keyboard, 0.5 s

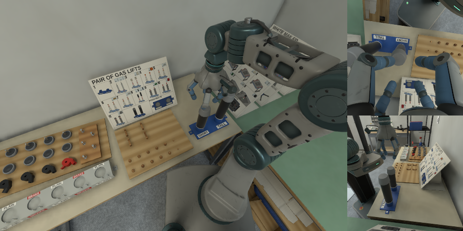R 130 489 406, -1 100 0, -98 -1 19, 66, tips 0 -42 157, 42 0 157, 0 42 158, -42 0 157. Base. Head 1 57. Camera 786, 0 84 55, 100 0 0

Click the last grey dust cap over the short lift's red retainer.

> a1 r2
